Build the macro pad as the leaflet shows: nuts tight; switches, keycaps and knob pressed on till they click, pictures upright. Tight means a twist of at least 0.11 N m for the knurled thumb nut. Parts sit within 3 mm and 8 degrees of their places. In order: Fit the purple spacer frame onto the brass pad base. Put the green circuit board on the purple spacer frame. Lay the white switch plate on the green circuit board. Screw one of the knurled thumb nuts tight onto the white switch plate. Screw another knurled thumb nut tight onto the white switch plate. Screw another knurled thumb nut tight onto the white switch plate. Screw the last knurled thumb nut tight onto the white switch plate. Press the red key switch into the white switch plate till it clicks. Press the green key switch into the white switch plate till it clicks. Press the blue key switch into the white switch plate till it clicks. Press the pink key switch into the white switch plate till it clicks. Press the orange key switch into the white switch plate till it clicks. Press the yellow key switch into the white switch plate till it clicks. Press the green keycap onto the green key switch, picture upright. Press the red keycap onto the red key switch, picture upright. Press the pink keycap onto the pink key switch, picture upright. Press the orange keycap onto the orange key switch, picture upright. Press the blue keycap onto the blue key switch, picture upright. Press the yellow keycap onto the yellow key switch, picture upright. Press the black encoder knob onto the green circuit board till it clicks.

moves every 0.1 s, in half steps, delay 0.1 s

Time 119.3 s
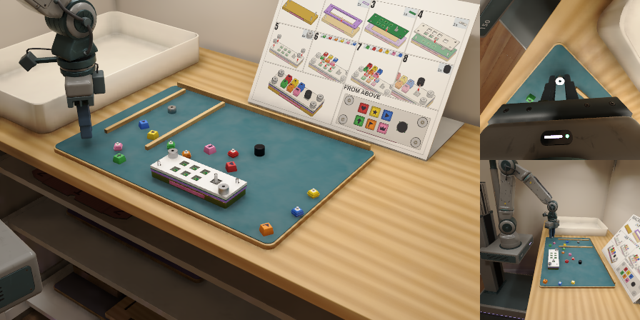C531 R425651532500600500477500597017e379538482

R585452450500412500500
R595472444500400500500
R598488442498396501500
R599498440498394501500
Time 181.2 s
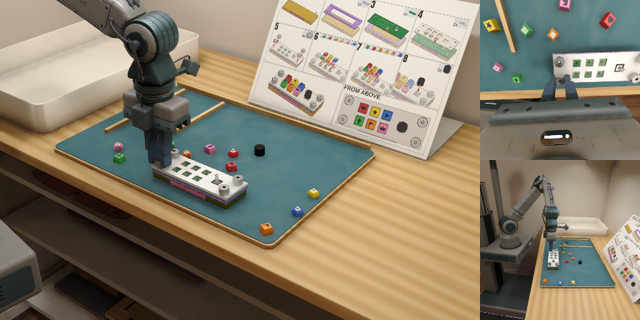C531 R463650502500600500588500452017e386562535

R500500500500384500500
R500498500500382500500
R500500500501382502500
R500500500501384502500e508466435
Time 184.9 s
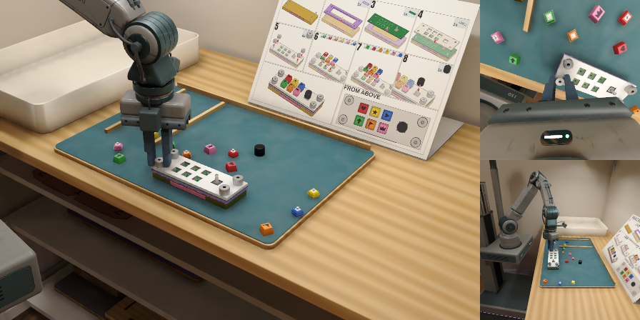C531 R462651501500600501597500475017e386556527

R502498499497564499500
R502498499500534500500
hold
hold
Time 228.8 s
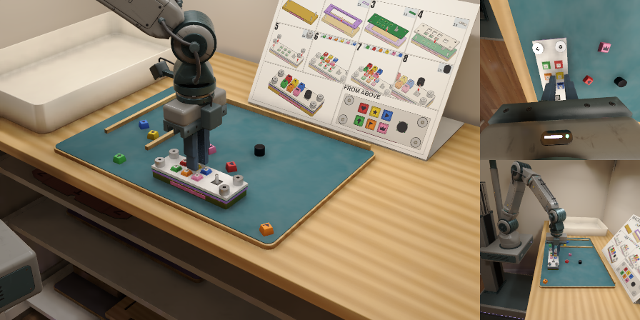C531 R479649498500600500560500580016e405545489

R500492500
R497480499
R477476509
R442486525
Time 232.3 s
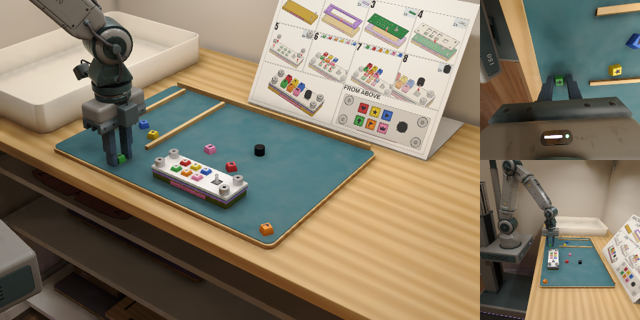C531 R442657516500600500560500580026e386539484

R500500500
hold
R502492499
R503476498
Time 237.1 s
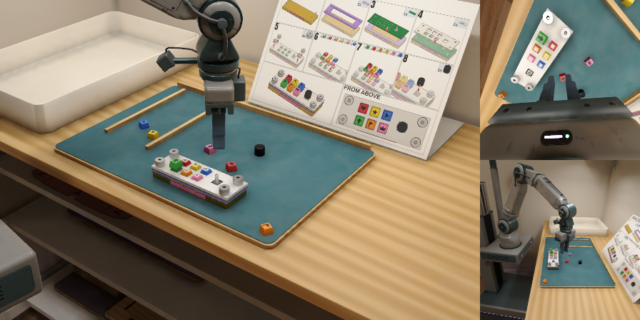C531 R490643506499600500487500599021e411547490

R518540508502476499500
R508526502
R501514502
hold
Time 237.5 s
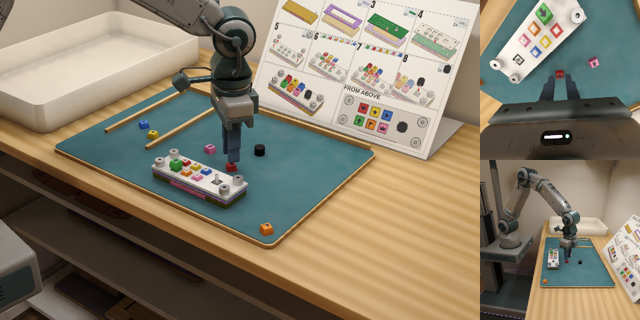C531 R494651508499600500471500596021e418551492

R500500500
hold
hold
hold
R499514498499500498505
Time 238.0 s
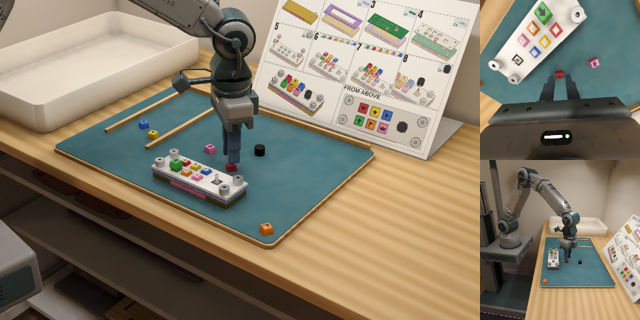C531 R494651508500600500472500596021e418552492

R499526498
R499530498
R500522500
R500514500
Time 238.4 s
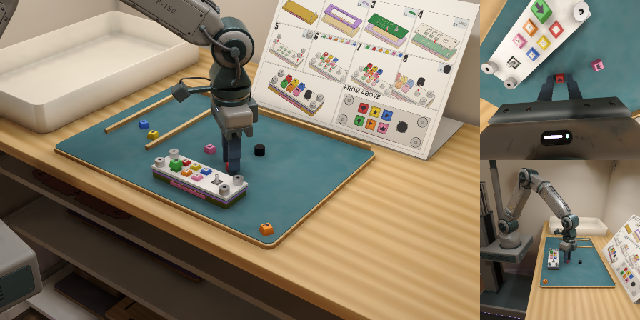C531 R494655507500600500472500596026e419552493

R500508500
R500504500
hold
hold
R500502500500500500483
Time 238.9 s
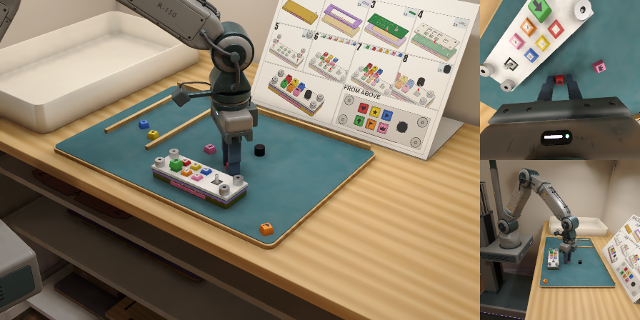C531 R494657508501600500472500596026e420553493

hold
hold
hold
R499496498
R499484498500498500500
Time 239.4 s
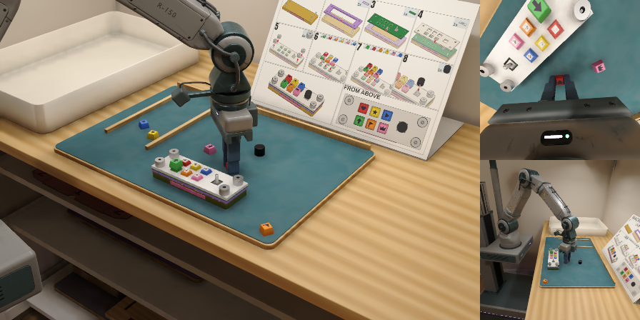C531 R494657508501600500472500596017e420553493

R489464497500488500500
R473442493500474500500
R451440487501456502500
R431458480501440502500
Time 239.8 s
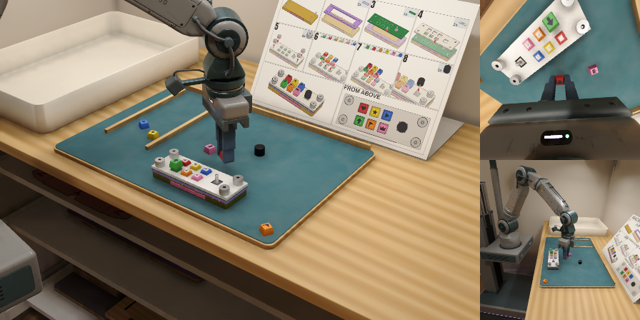C531 R490648507501600500460500592017e416550491

R425480479498434501500
R433494481498440501500
R453502488500456500500
R473508493501474502500
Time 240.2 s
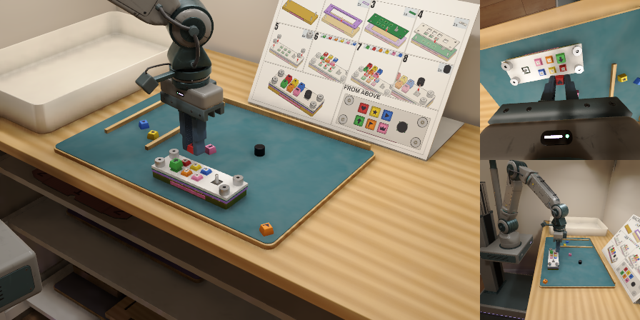C531 R477645503500600500426500567017e404543484

R485508497501488502500
R495506499500496500500
hold
hold
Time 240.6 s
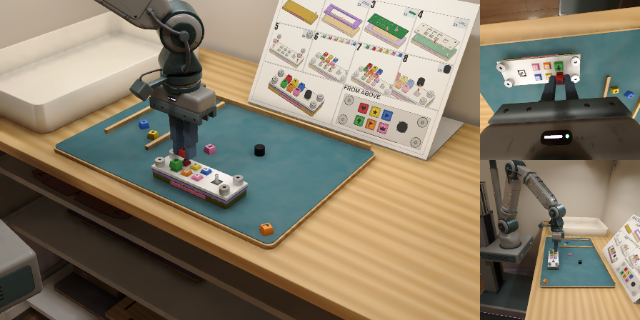C531 R474646502500600500420500560017e401542483

hold
R500502500
R500508500
R500510500
R500510500
R500510500
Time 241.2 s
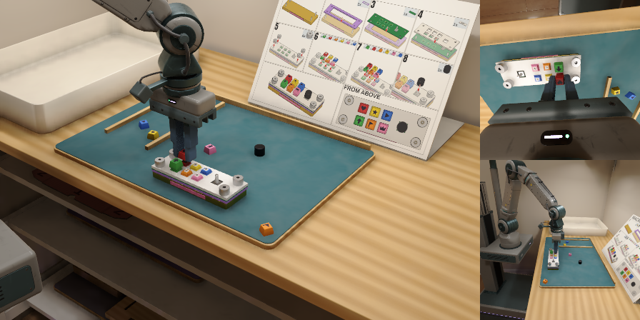C531 R474647502500600500420500561017e402542483

R500512500
R500512500
R500514500
R500518500
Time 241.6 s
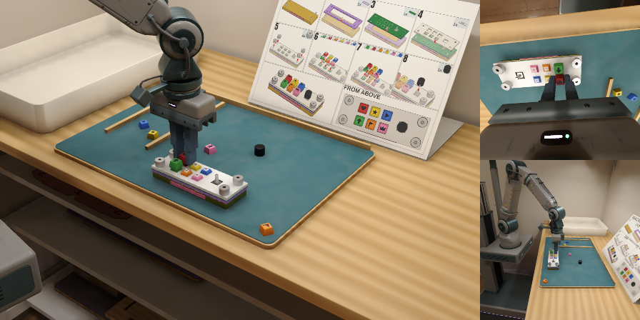C531 R474649502501600500420500561017e403543483

R500518500
R500512500
R500504500
R500500500
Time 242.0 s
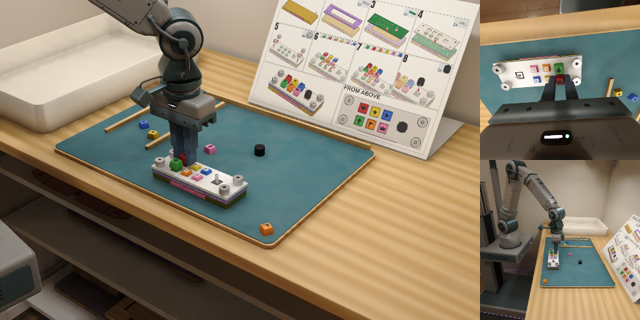C531 R474649502501600500420500561017e403543483

R500498500
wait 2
R500498500500500500510
R500498500500500500504
hold
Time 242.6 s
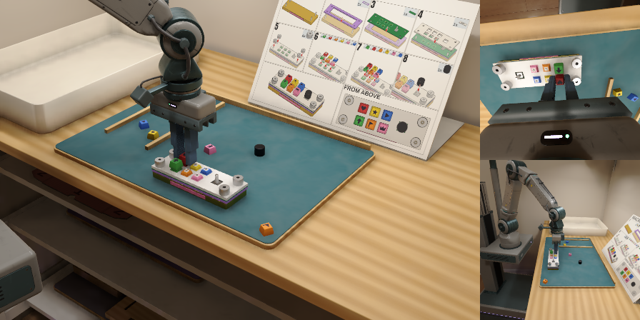C531 R474649502500600500420500561019e403543483

hold
R500492500
R500476500
R505462513500504500500
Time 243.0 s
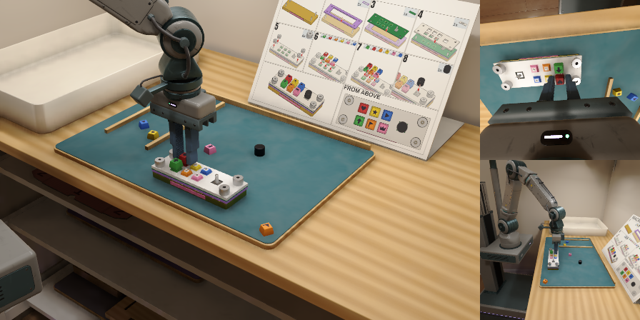C531 R474648502500600500420500561021e402542483

R517454537500510500500
R530468566500518500500
R541494590498524501500
R538524589498524501500
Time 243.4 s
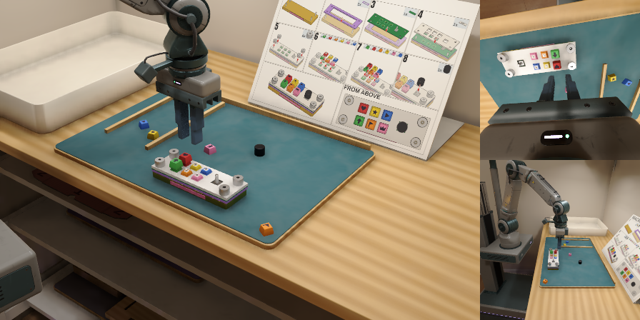C531 R477640509500600500425500566021e402543485

R531548568500518500500
R517550537502510499500
R507536517
R502520503
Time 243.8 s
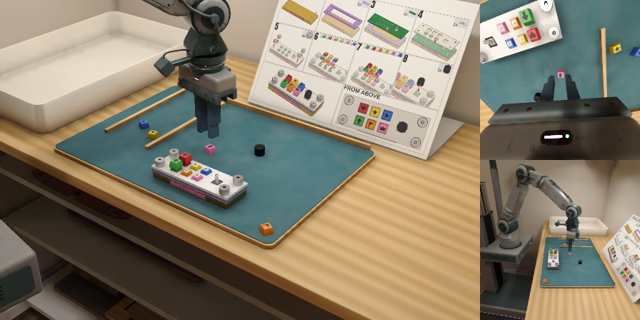C531 R483648523500600500434500575021e412548493

R500512500
R500508500500502500500
hold
hold
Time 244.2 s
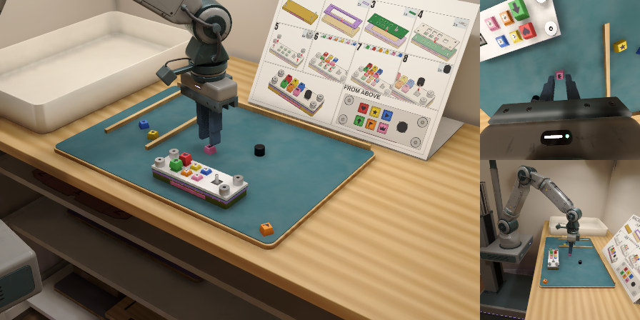C531 R484651524500600500434500575021e413549494

hold
R501514497500500500505
R501526497
R502530499
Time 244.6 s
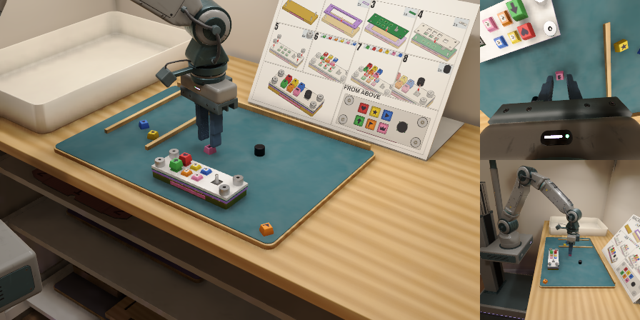C531 R484653524500600500435500576026e413550494

R500520500
R500514500
R499510498
hold
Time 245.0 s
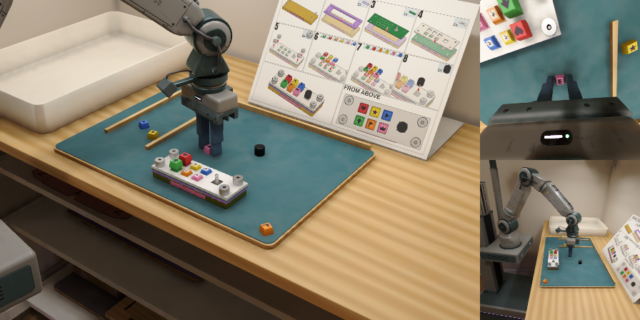C531 R484657524500600500435500576026e415551495

hold
R500502500500500500483
hold
hold
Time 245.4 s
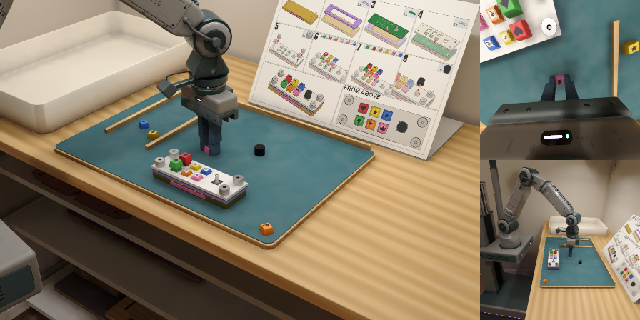C531 R484657523500600500435500576017e416551495

hold
R500500500
R499488498500504500500
R499470491500512500500
R496448470500536500500
R494438446500564500500
